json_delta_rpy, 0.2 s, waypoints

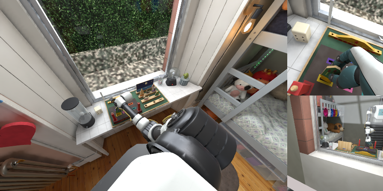R 531 -251 820, -5 40 -91, 91 -37 -21, 1, tips 16 39 124, 25 55 125, 7 55 125, -10 43 56, -22 42 51. Base. Head -47 49. Camera 45 -61 1549, 45 -48 -75, -73 -68 0

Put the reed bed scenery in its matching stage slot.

{"arm": {"position": {"x": -10.5, "y": 10.4, "z": -3.6}, "rotation": {"roll": -9.5, "pitch": -7.3, "yaw": 1.4}, "thumb": {"thumb_x": 3.1, "thumb_y": 18.9, "thumb_z": -7.2}, "index": {"index_x": -3.0, "index_y": -9.5, "index_z": -3.4}, "middle": {"middle_x": -1.3, "middle_y": -8.8, "middle_z": -4.6}, "ring": {"ring_x": -0.1, "ring_y": 0.2, "ring_z": -0.1}, "little": {"little_x": 1.0, "little_y": -1.6, "little_z": 1.6}}, "base": {"forward": -0.2, "left": 0.8, "turn_left": 0.0}, "head": {"pan": 0.1, "tilt": 0.0}}
